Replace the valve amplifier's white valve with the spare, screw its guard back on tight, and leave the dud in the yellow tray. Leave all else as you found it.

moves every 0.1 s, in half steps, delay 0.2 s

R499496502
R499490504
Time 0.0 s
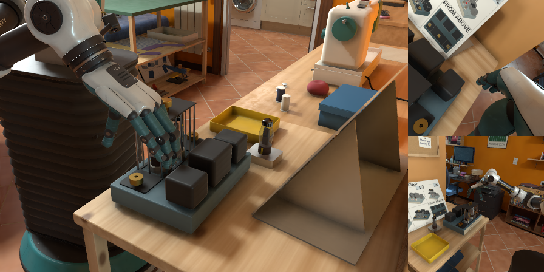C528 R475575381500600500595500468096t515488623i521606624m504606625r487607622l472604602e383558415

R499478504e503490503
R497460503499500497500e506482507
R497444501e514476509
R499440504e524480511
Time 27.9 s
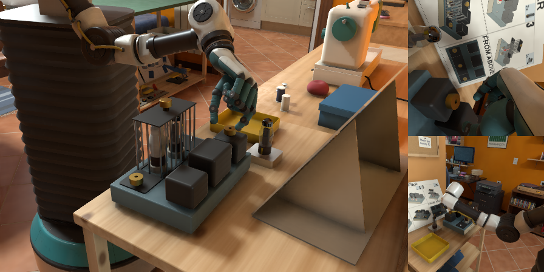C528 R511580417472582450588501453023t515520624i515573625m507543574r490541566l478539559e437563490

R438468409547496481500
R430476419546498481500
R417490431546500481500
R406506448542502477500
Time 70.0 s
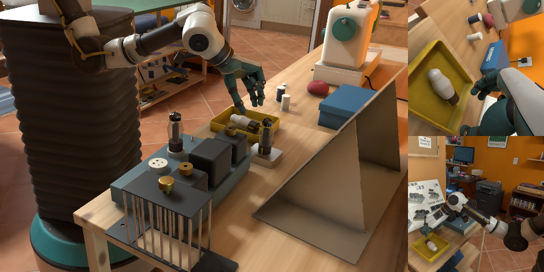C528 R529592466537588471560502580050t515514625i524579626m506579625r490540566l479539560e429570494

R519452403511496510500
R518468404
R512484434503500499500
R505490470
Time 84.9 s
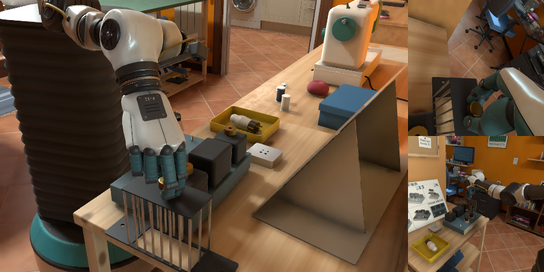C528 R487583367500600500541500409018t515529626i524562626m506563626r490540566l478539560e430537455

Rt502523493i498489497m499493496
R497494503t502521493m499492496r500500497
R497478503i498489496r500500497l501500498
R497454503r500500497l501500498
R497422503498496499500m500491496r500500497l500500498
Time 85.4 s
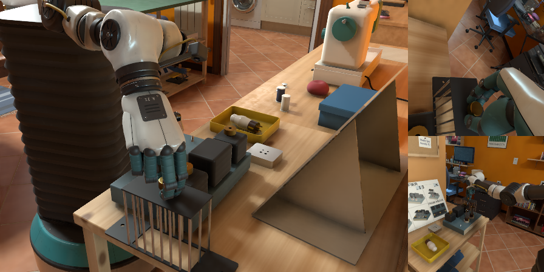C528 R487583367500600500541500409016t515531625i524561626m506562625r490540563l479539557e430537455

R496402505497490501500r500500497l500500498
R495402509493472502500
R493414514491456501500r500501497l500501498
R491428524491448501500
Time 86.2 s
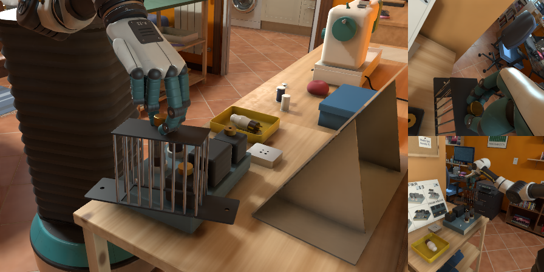C528 R486556370500600494571495429015t515531624i524560625m506562625r490541557l479540552e419535448

R490450573503444499500r500501499l500501499
R490458579504444500500
R490464584504442500500
R491474588504442501500
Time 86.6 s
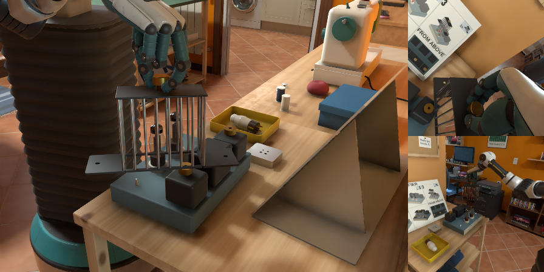C528 R484546382502600493592496462015t515531624i524560625m506562625r490541557l478541551e407532443

R491480588504444501500
R494488587506444502500
R494496585506444502500
R497504582505444504500
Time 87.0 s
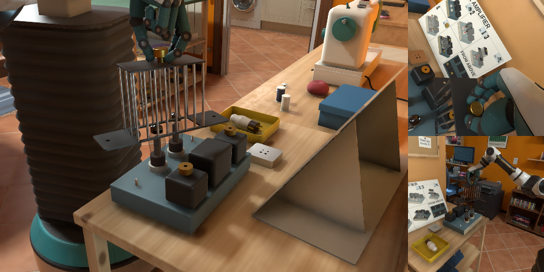C528 R482541399503600496600497501015t515531624i524560625m506562625r490542556l478542551e397527440

R498506574505448504500
R499504549505466504500
R501498522504486501500
hold
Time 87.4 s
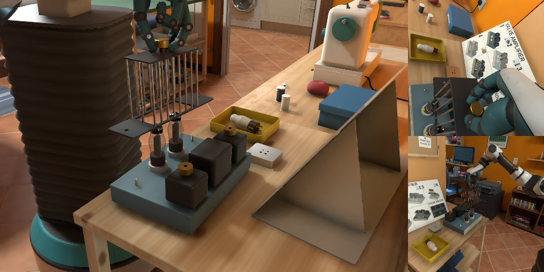C528 R481543415501600499592500538015t515531624i524560625m506562625r490542556l478542551e397528440

hold
hold
hold
hold
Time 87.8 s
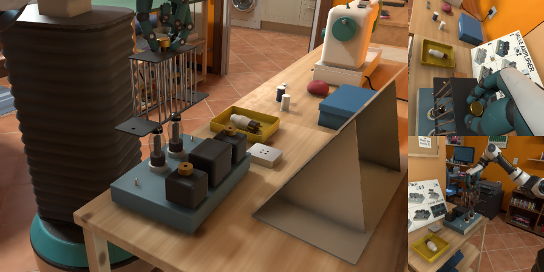C528 R482543417500600501590500544015t515531624i524560625m506562625r490542556l478542551e399528441

R499496502
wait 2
R499494504
hold
Rt503519494i497488496r500501500
R499506504
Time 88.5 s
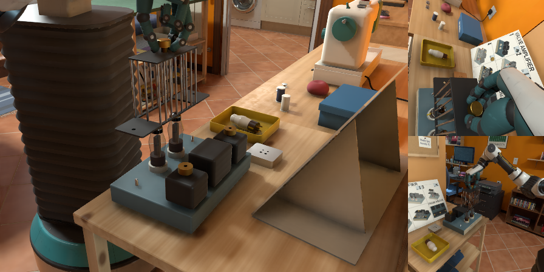C528 R482543417500600501590500544015t515531624i524560625m506562625r490542556l478542551e399529441

R497526503501500503500
R497546503
R497558503
R499564504
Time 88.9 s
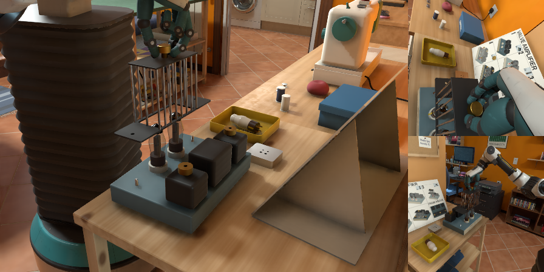C528 R482547417499600501590500544015t515531624i524560626m506562625r490543556l478542551e399529441

R499566504500500500500
R499558504
R497544501
R497524501
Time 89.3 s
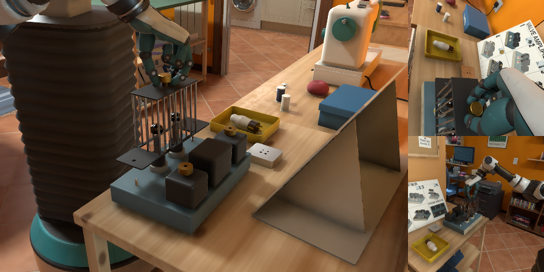C528 R482561418499600502590501544015t515531624i524560626m506562625r490543556l478542551e396534442

R499508504
hold
hold
hold
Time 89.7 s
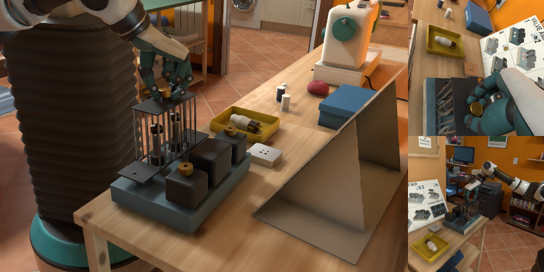C528 R482567417499600502590500544015t515531624i524560626m506562625r490543556l478542551e395536443

R497498501502496501500
R496504499504492501500
R497506501
R499504504
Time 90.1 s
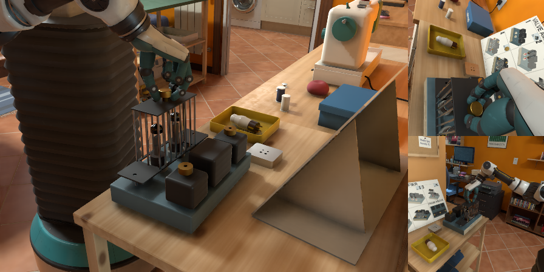C528 R481567417498600503589500545015t515531624i524560626m506561625r490543556l478542551e395536443

R499502504t501519494
R497502503
hold
hold
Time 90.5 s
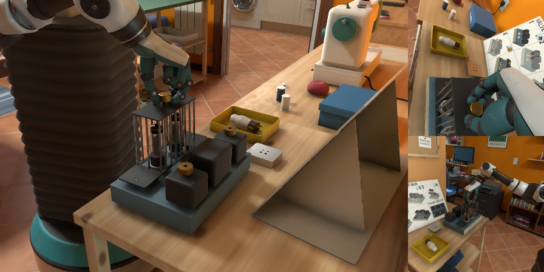C528 R481569417498600503588500547015t515531624i524560626m506562625r490543556l478542551e397537444

R499494502
hold
hold
R499498504
R499504504
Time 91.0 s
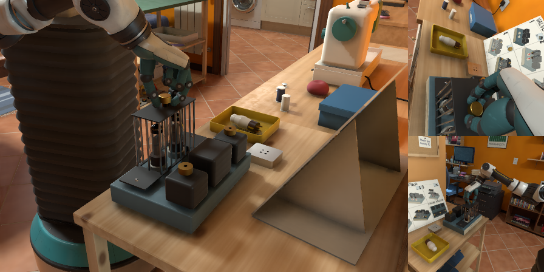C528 R481569417498600503588500547015t515531624i524560626m506562625r490543556l478542551e397538444

R497506503
R497506501
hold
R499498504
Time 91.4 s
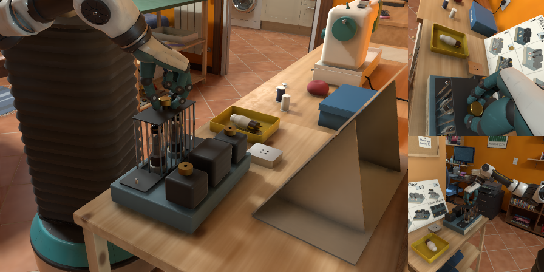C528 R481571417498600503588500547015t515531624i524560626m506562625r490543556l478542551e397538444

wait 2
Rt501515496i498491497m500494498
Rt500505499i499497499m500498499
Rt500499500i500501500m500501500
Rt500497500i500503500m500503500
Rt500495500i500505500m500505500
Rt500488499i500514499m500513499r500499502l501498502
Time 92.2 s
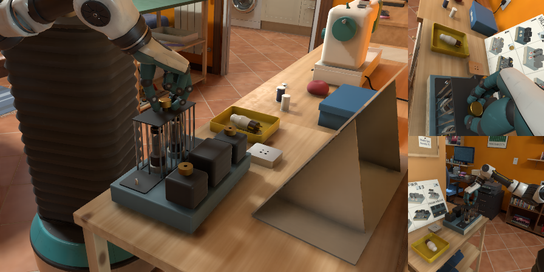C528 R481572417498600503588500547018t515529625i524562626m505563625r490543556l478542551e397538445

Rt500490500i500513499m501512500r500498506l501497504
Rt500494500i500508500m501507501r500499504l500499504
Ri500501500m501501500r500499503l500499503
Rt501501500m500499500r500500502
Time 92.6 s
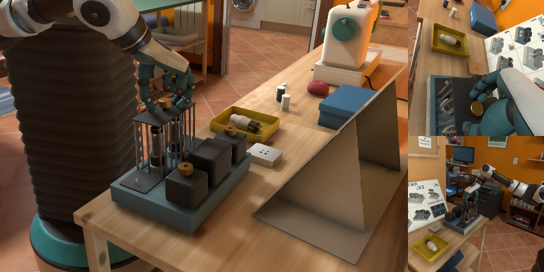C528 R481572417498600503588500547041t514519624i524575625m506575625r490541560l479540554e397538445

Rm500499500l500500502
Rr500500502l500500502
Rr500500502
Rr500500502l501500502
Rr500500502
Rl501500502
Rr500499501
hold
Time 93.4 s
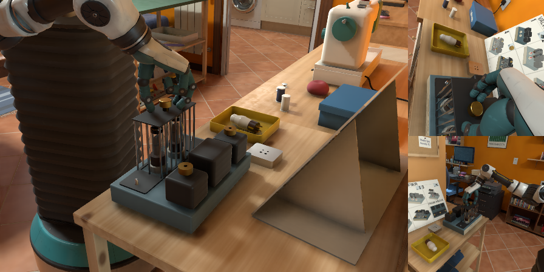C528 R481572417498600503588500547040t515519624i524575625m506575625r490541565l479539559e397538444

R499484502
R499462502m500499500
R494436504
R486420510
R485430512
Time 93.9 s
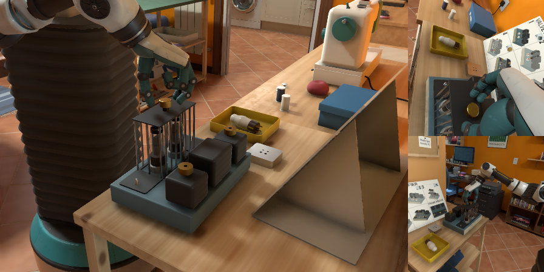C528 R481567417498600503588500547040t515519624i524575625m506574625r490540566l479539560e397537444

R490460509m500501500
hold
hold
hold
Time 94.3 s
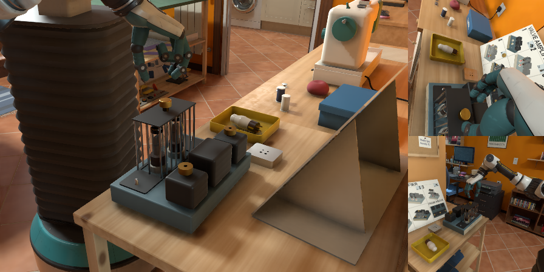C528 R479557418498600503588500547040t515519624i524575625m506574625r490540566l479539560e394531441

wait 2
Rt500497500i500505501m500495498
Rt499487501i497515502m499483488
Rt500476500i495525500m499470468
Rt500473499i494525498m500476458
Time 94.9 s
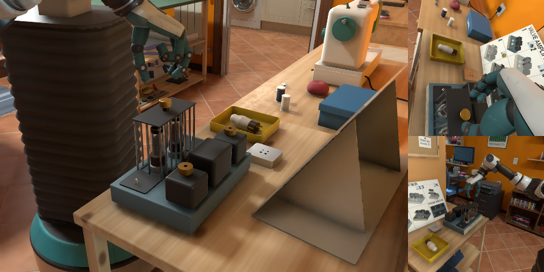C528 R479557418498600503588500547041t515519624i524575625m506574625r490540566l479539560e394531441

Rt501480498i494516497m501487464
Rt500490498
Rm500500492
hold
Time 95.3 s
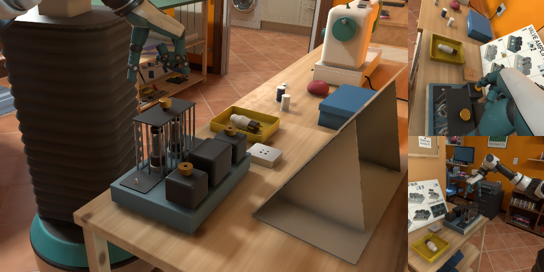C528 R479557418498600503588500547068t515491624i517604624m506544582r490540566l479539560e394531441

hold
R530506505486516503500t500506501i500495501
R561516508471534504500t500512501i500488501
R579522512463542503500t500514501i500488500
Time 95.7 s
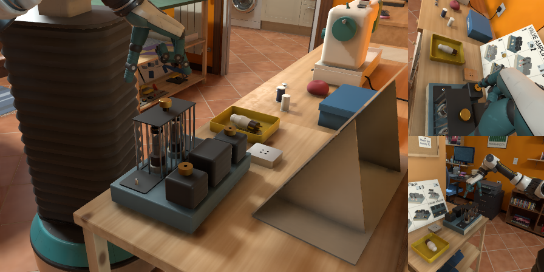C528 R479557418498600503588500547071t515487623i515604624m506544574r490540566l479539560e394531441

R575520511461542503500t500513500
R568522512461542501500t500513500i500491499
R563522515461542501500t500513500i500487500
R558526515461544501500t500513500i500486500
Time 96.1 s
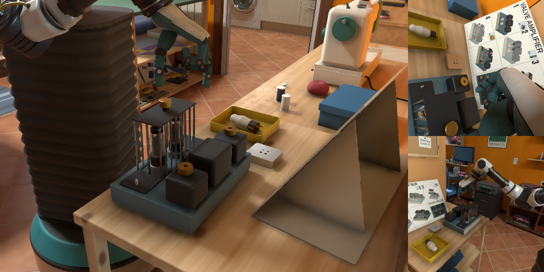C528 R492561419494598483597510522050t515502624i515590625m506544574r490540566l479539560e409546451

R555532518461544501500t500501500i500498500
R552538521460544500500t500507500i500494500m500500499r500500499l500500499
R547544524458544499500t500502500i500496500m501500500r500500501l500499500
R543550529458544499500l500499500
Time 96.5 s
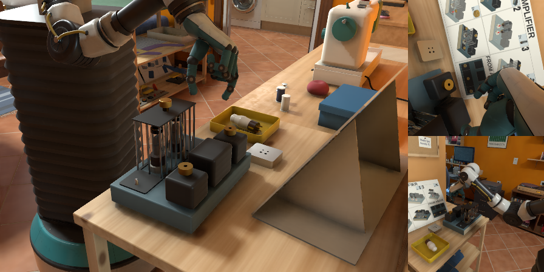C528 R504567420486592462599511490030t515516624i515577625m506544574r490540566l479539560e427558471

R538556531457544501500i500499500m500500501r500500501l500500501
R528544527468532501500t500508499i500493499m500500499r500501499l500501499
R515522516481516499500t500499500i499500500m499500500r500501500l500501500
R502502505t500507499i500493499m500500499r500500499l500500499
